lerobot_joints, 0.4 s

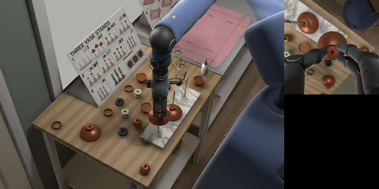R joints 107 28 -112 131 -71 4 54, 536 -73 191, -2 -1 -100, -74 68 1, 21, tips 0 -22 177, 15 22 179, -15 21 178. Torso joints 770. Base. Camera -178 660 1399, 50 -45 -74, -66 -75 1
{"j1.pos": 107.3, "j2.pos": 27.8, "j3.pos": -111.7, "j4.pos": 131.3, "j5.pos": -70.8, "j6.pos": 4.0, "j7.pos": 53.5, "grip.pos": 14, "thumb_x.pos": 0.0, "thumb_y.pos": -22.4, "thumb_z.pos": 176.6, "index_x.pos": 15.2, "index_y.pos": 21.7, "index_z.pos": 178.6, "middle_x.pos": -15.2, "middle_y.pos": 21.2, "middle_z.pos": 177.7, "t1.pos": 770.4, "forward.pos": 0.0, "left.pos": 0.0, "turn_left.pos": 0.0}

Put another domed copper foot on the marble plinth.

{"j1.pos": 103.6, "j2.pos": 27.2, "j3.pos": -113.4, "j4.pos": 129.9, "j5.pos": -70.1, "j6.pos": -0.2, "j7.pos": 52.5, "grip.pos": 4, "thumb_x.pos": 0.0, "thumb_y.pos": -10.6, "thumb_z.pos": 172.6, "index_x.pos": 15.2, "index_y.pos": 10.9, "index_z.pos": 175.3, "middle_x.pos": -15.2, "middle_y.pos": 13.6, "middle_z.pos": 175.0, "t1.pos": 770.4, "forward.pos": 0.0, "left.pos": -0.1, "turn_left.pos": 0.0}
